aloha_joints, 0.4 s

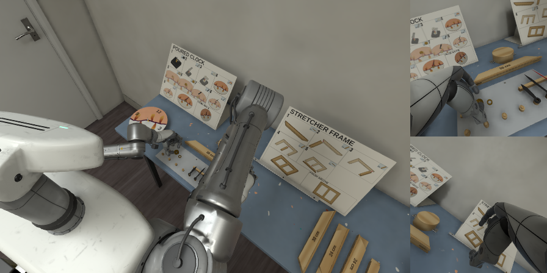R joints 101 17 -146 144 -159 114 -2, 457 -230 192, 52 -9 -85, 84 -11 53, 41, tips 12 11 130, 16 90 132, 6 47 80, -11 44 72. L joints 13 41 -48 120 18 -57 59, 511 128 42, -6 -33 -94, -98 19 -1, 12, tips 16 -31 122, 18 -71 124, 7 -47 80, -11 -43 71. Torso joints 871. Base. Camera 65 -276 1004, 50 27 -82, 47 -88 -1
[0.221, 0.717, -0.831, 2.098, 0.312, -0.987, 1.025, 0.12, 0.016, -0.031, 0.122, 0.018, -0.071, 0.124, 0.007, -0.047, 0.080, -0.011, -0.043, 0.071, 1.763, 0.303, -2.555, 2.511, -2.775, 1.990, -0.040, 0.40, 0.012, 0.011, 0.130, 0.016, 0.090, 0.132, 0.006, 0.047, 0.080, -0.011, 0.044, 0.072, 0.871, 0.000, 0.000, 0.000]

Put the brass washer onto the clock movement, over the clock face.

[0.220, 0.706, -0.835, 2.092, 0.304, -0.987, 1.026, 0.12, 0.017, -0.031, 0.122, 0.018, -0.071, 0.123, 0.006, -0.047, 0.080, -0.011, -0.043, 0.071, 1.763, 0.303, -2.556, 2.510, -2.775, 1.990, -0.040, 0.40, 0.012, 0.011, 0.130, 0.017, 0.090, 0.131, 0.006, 0.047, 0.080, -0.011, 0.044, 0.072, 0.871, 0.000, 0.000, 0.000]
